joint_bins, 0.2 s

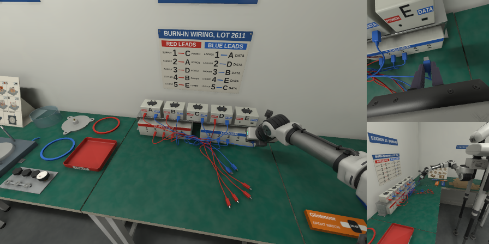R joints 76 102 -104 100 84 -44 30, 821 -238 126, 55 1 -84, 0 -100 -1, 16. Torso joints 654. Base. Head 7 39. Camera 255 11 657, 77 10 -62, 13 -99 0

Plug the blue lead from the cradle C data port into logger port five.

113 119 121 105 129 132 121 0 128 128 128 128 128 128
